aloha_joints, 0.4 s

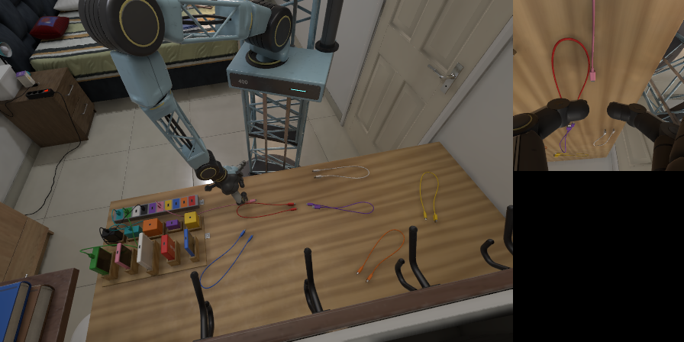R joints 20 63 7 126 32 15 104, 406 -6 105, -28 33 -90, -87 -48 9, 22, tips 0 -24 158, 30 125 157, 0 21 160, -30 125 157. Torso joints 727. Camera 904 252 1016, -54 -21 -81, -31 95 -4
[0.354, 1.103, 0.125, 2.202, 0.555, 0.253, 1.814, 0.15, 0.000, -0.024, 0.158, 0.030, 0.125, 0.157, 0.000, 0.021, 0.160, -0.030, 0.125, 0.157, 0.727]

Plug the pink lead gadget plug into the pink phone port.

[0.331, 1.172, 0.145, 2.180, 0.562, 0.201, 1.800, 0.14, 0.000, -0.024, 0.157, 0.030, 0.125, 0.157, 0.000, 0.022, 0.160, -0.030, 0.124, 0.158, 0.727]
